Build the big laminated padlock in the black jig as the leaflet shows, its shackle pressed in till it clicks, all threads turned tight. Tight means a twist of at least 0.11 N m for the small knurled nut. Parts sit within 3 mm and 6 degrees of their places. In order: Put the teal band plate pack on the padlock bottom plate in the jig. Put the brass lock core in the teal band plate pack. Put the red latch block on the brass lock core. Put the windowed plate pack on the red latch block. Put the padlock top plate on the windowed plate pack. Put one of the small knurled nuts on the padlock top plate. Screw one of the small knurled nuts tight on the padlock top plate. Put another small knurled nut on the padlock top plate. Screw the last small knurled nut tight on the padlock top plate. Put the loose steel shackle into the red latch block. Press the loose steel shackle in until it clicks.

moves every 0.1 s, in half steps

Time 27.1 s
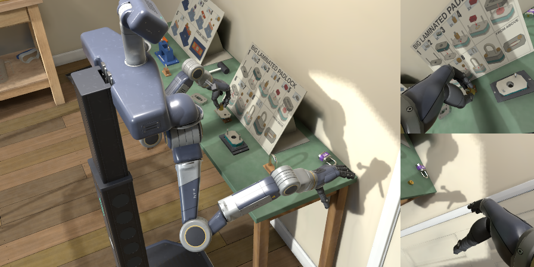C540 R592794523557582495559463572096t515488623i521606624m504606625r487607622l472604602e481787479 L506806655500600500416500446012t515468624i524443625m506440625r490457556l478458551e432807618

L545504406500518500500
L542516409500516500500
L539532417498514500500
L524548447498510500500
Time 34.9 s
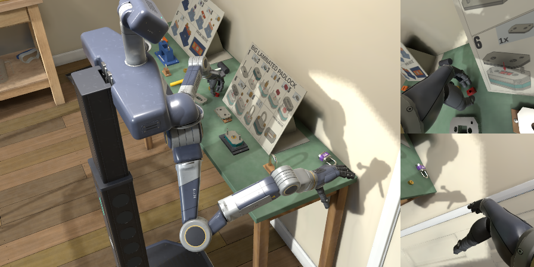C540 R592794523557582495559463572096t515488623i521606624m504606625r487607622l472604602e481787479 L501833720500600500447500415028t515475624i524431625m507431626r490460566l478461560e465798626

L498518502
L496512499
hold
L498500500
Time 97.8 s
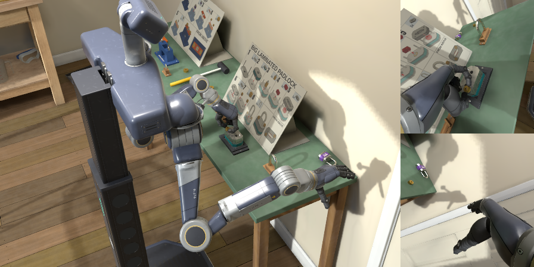C540 R592794523557582495559463571096t515488623i521606624m504606625r487607622l472604602e481787479 L510826641500600501403500525002t507465606i529442608m506456569r490458562l478460556e424807618

Lt507503500i493495500
Lt510503500i490496500
Lt509502500i492498500
Lt505499499i496503499
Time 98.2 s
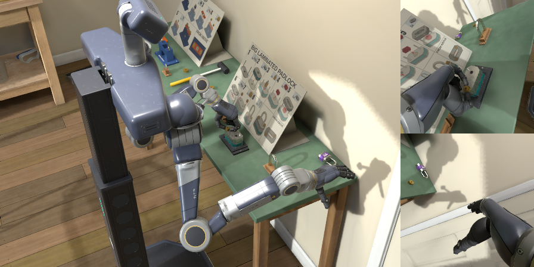C540 R592794523557582495559463571096t515488623i521606624m504606625r487607622l472604602e481787479 L510826641500600501403500525007t516469606i519437608m506456569r490458562l478460556e424807618

Lt502495498i499507498
Lt501491498i501510498
Lt499492498i502509497
hold
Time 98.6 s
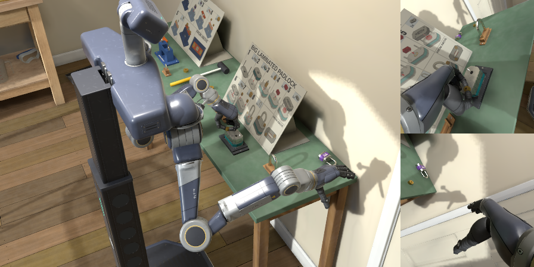C540 R592794523557582495559463572096t515488623i521606624m504606625r487607622l472604602e481787479 L510826641500600501403500525003t518466606i518441608m506456569r490458562l478460556e424807619

Lt498492497
Li502509496
Lt497491496
Li502509496
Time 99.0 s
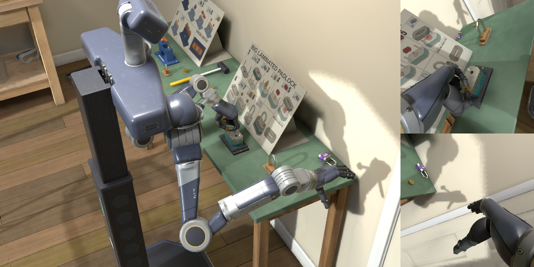C540 R592794523557582495559463571096t515488623i521606624m504606625r487607622l472604602e481787479 L511826641500600501403500525003t515466606i521441608m506456569r490458562l478460556e424807619

Lt498490496i502510496
hold
Lt500490496
Lt497498500i501502500
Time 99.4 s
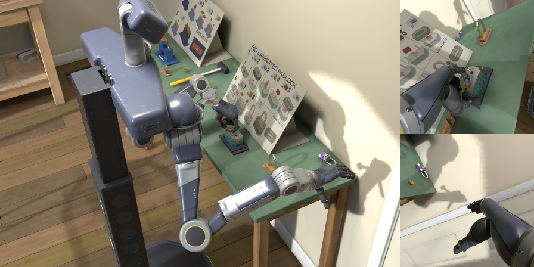C540 R592794523557582495559463571096t515488623i521606624m504606625r487607622l472604602e481787479 L511826641500600501403500525001t510465606i525443608m506456569r490458562l478460556e424807619

Lt496501500i503499500
Li504498500
Lt500502499i501497499
Lt505503500i496495500
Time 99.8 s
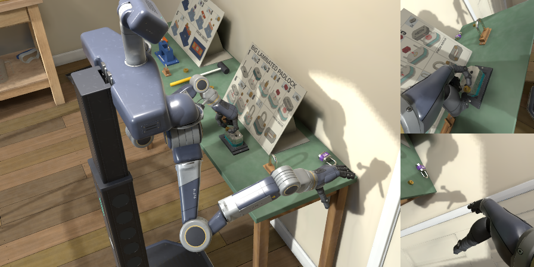C540 R592794523557582495559463571096t515488623i521606624m504606625r487607622l472604602e481787479 L510826641500600501403500525002t506466606i529441608m506456569r490458562l478460556e424807618

Lt509503500i491495500
Lt510503500i490497500
Lt507500499i494501499
Lt503496499i498506499
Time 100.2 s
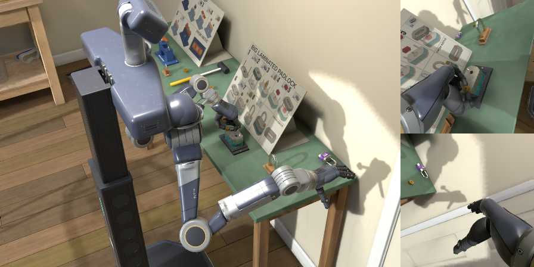C540 R592794523557582495559463572096t515488623i521606624m504606625r487607622l472604602e481787479 L510826641500600501403500525007t517469606i518437608m506456569r490458562l478460556e424807618

Lt501492498i501510498
Lt501491497i502510497
Lt499492498
hold
Lt498492497i502509496
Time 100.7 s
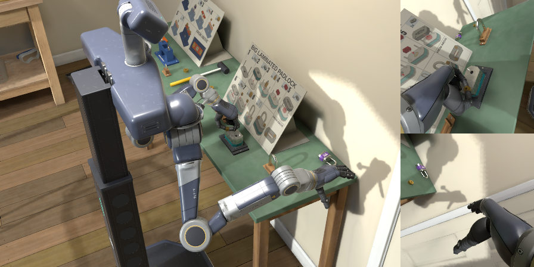C540 R592794523557582495559463572096t515488623i521606624m504606625r487607622l472604602e481787479 L510826641500600501403500525003t517466607i519440609m506456569r490458562l478460556e424807619

Lt497492496
Lt497491496i502510496
Li502510496
Lt499490496
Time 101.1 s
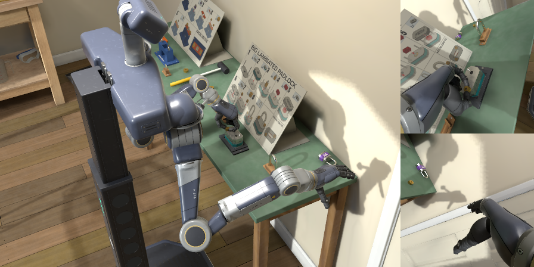C540 R592794523557582495559463571096t515488623i521606624m504606625r487607622l472604602e481787479 L510826641500600501403500525002t513466607i522441609m506456569r490458562l478460556e424807618

Lt500490496i501510495
Lt501490496
Lt497500499i503501499
Lt496502500i503497500
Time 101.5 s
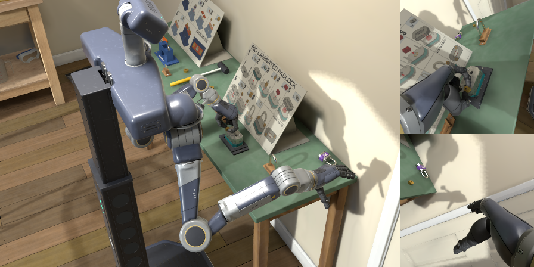C540 R592794523557582495559463571096t515488623i521606624m504606625r487607622l472604602e481787479 L510826641500600501403500525000t509464606i527444608m506456569r490458562l478460556e424807618

Lt498503500
Lt503503500i498495500
Lt508503500i493495500
Lt511503500i490496500
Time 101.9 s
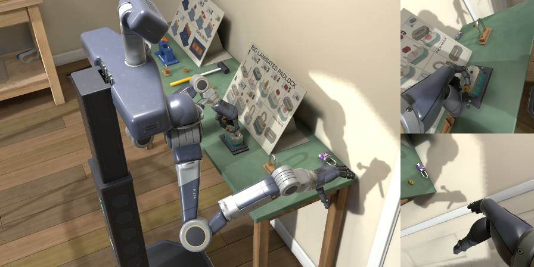C540 R592794523557582495559463572096t515488623i521606624m504606625r487607622l472604602e481787479 L510826641500600501403500525005t510467606i525438608m506456569r490458562l478460556e424807618

Lt508501500i492499500
Lt504498499i496504499
Lt501494498i500509498
Lt501491497i502511497
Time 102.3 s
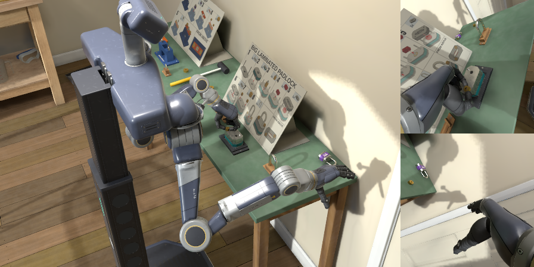C540 R592794523557582495559463572096t515488623i521606624m504606625r487607622l472604602e481787479 L510826641500600501403500525005t518467606i518440608m506456569r490458562l478460556e424807618

Lt499492498
hold
Lt498492497i502508496
Lt498491497i502509496
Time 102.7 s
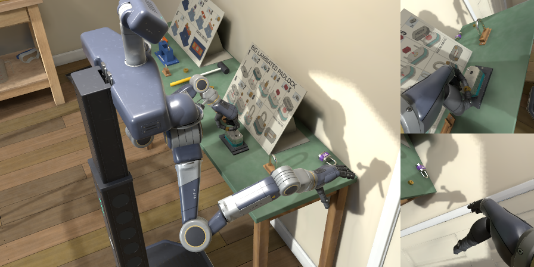C540 R592794523557582495559463571096t515488623i521606624m504606625r487607622l472604602e481787479 L510826641500600501403500525003t516466606i519441609m506456569r490458562l478460556e424807618

Li502509496
Lt498491497i502509496
Lt499490496i502510496
Lt499490496
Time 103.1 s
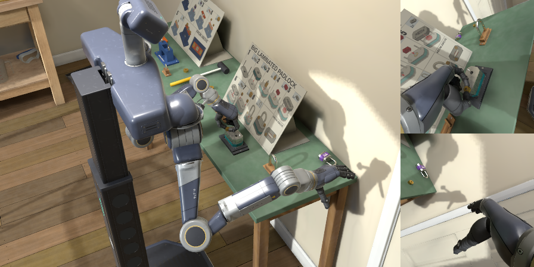C540 R592794523557582495559463571096t515488623i521606624m504606625r487607622l472604602e481787479 L511826641500600501403500525001t512465607i523442609m506456569r490458562l478460556e424807618

hold
Lt497499499i502502499
Lt496501499i504499499
Li504498499
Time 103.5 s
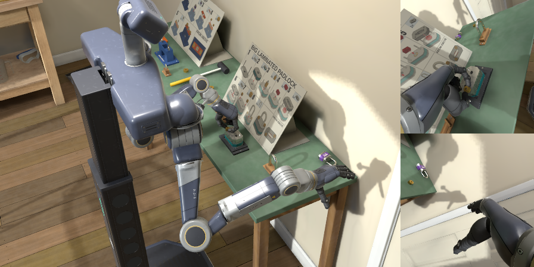C540 R592794523557582495559463571096t515488623i521606624m504606625r487607622l472604602e481787479 L510826641500600501403500525000t508465606i527443608m506456569r490458562l478460556e424807618

Lt500502500i500496500
Lt506503500i495495500
Lt510503500i491495500
Lt510503500i491497500
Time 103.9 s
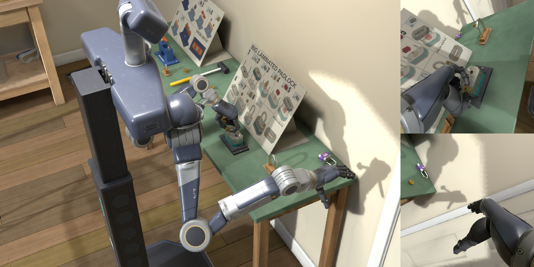C540 R592794523557582495559463572096t515488623i521606624m504606625r487607622l472604602e481787479 L510826641500600501403500525006t512468606i523437608m506456569r490458562l478460556e424807618

Lt506500500i495502500
Lt503495499i499507499
Lt501491497i502510497
Lt499492497i502510496
